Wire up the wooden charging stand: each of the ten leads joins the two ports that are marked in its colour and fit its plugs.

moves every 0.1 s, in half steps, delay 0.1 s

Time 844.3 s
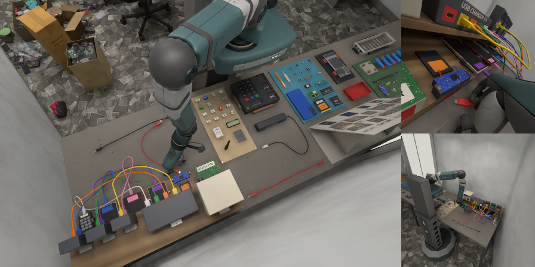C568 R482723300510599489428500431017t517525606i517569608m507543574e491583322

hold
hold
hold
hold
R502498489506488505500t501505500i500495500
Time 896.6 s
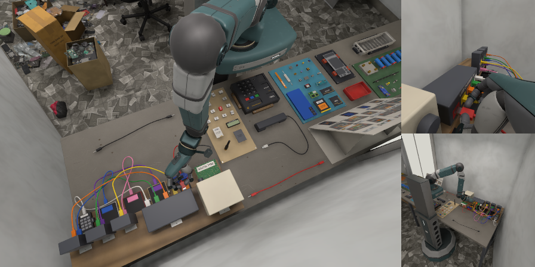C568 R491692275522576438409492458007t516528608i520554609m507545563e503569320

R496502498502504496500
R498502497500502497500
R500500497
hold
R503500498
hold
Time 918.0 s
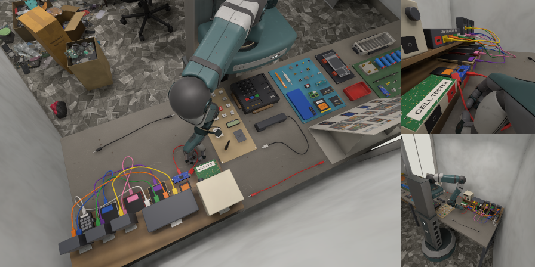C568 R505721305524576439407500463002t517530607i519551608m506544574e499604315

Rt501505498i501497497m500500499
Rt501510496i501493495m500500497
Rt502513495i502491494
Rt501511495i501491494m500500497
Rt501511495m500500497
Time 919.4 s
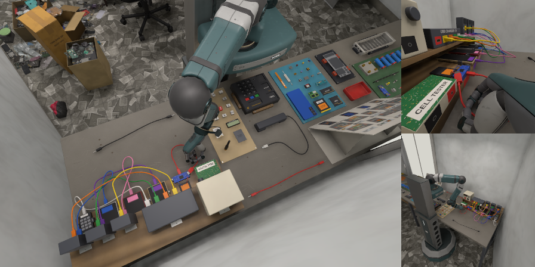C568 R505721305524576439407500463000t518537605i520548606m507544564e499604315

R483478508503504500500
R472468516507506502500
R463464530512506506500
R456472545518506507500
R452488556523506508500
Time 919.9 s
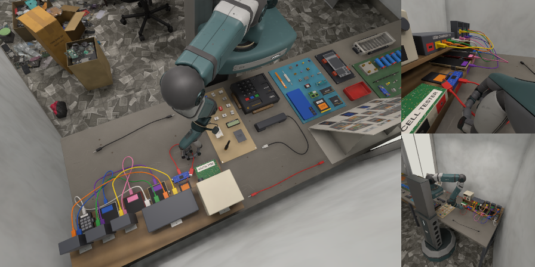C568 R498714310519580444406500467000t518537605i520548606m507545563e491594320

R452504563526504508500
R456516568530500510500
R464524565530496510500i502491494
R471530554524494509500
R479528538520492507500
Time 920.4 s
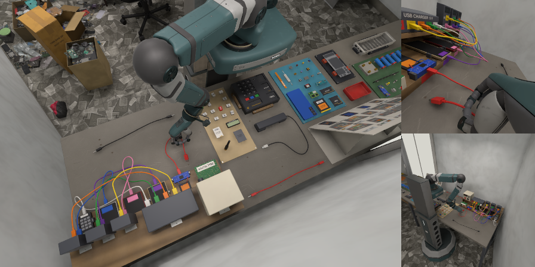C568 R486718328512593465405500467000t518537605i520547606m507545563e477592332

R487522522514492505500
R493514510508494504500
hold
hold
hold
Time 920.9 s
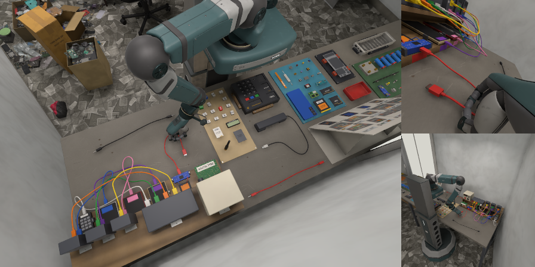C568 R484722332510596474407500463000t518537605i520547606m507545563e475593334

hold
R501500502
R504500502t501506498i501497497m500500502
R506500501t500496502i499510501m500497504
R505500496t499490501i497520502m500498508
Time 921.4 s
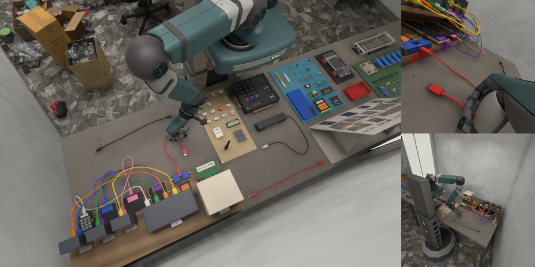C568 R484722333510596474407500463000t518537605i520548606m507545564e475594334

R508500487496500498500t500487502i497521501m500499508
R512498476493500498500t500489501i497515500m500500506
R515498466492498496500t500495500i499506500m500501504
R514498462492496496500
R508498474i500499500
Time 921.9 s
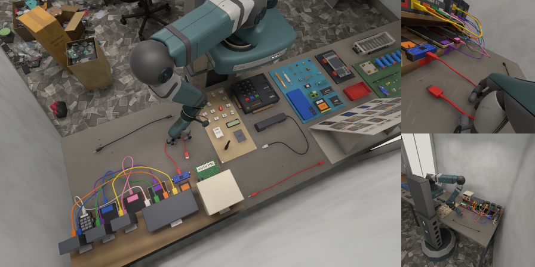C568 R487722327513594470408500462018t517524607i517570608m507543573e480593329

R503500490
R502500499
hold
R502500499497500500500
R506500488489506498500t500504499i501497499
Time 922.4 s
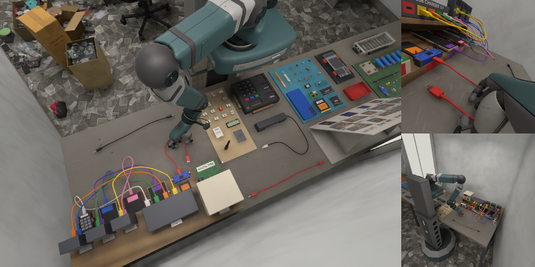C568 R488722325513594468408500461018t517524606i517569607m507544574e481594328

R512498479479510496500t500501500i500499500
R516498471476510495500t500505499i501496499m500500499
R518498467475508496500t500499500i500500501m500500501
R516500465473506498500t500500501
R513502468473506498500t500499501
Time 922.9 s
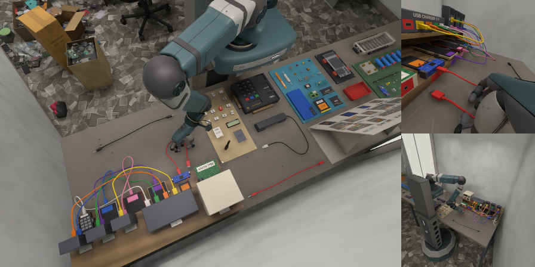C568 R491721317513585450405496468013t517527606i518567607m507544574e486601323

R513504470476504498500
R511504474479502498500
R509504478486502498500
R505506484493500498500
R503504490
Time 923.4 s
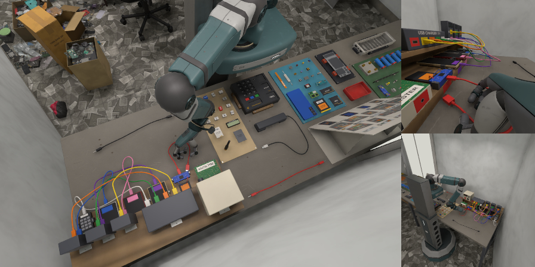C568 R494722309514575435404493472014t517526607i518567608m507544575e491608320

hold
hold
R500500500
Rt500499500
R498498501
R494498515503502500500t499499499
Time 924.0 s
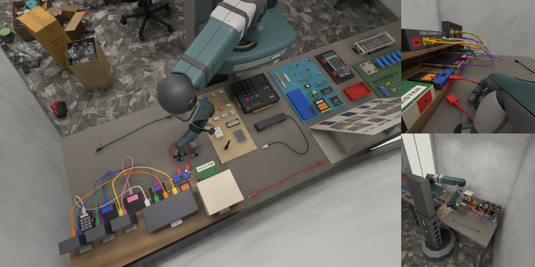C568 R494722309514574435404493472015t517526607i518567608m507544575e491608320

R490498530507504500500
R487498542516504501500
R487500550521502502500
R494500552524500502500t501500501
R498498551522498503500
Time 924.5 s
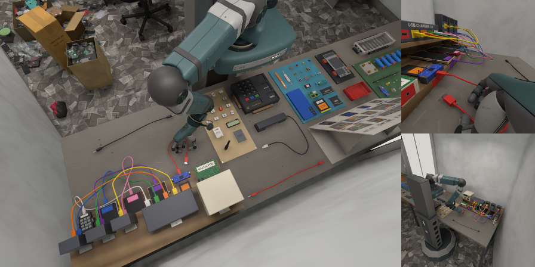C568 R492722320512583446404496473015t517525606i518567608m507544575e484605325

R505498544520496503500
R512498533516494501500
R516486518512494499500
R518474501508492497500
R519468486504490499500
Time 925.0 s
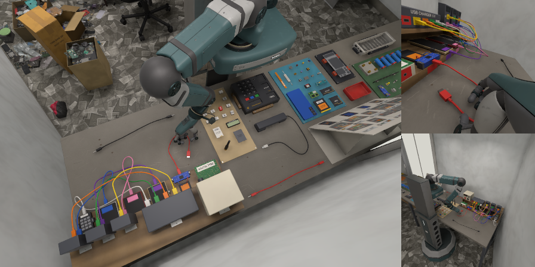C568 R495719328514590458405500468015t518525607i518567608m507544575e483599326

R518468477502490499500
R511478482500494500500
hold
hold
R500502500500500500500
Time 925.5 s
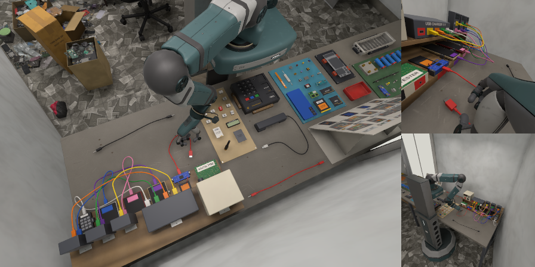C568 R497714325516590459407500463015t518525607i518567608m507544575e486593324

hold
hold
hold
hold
hold
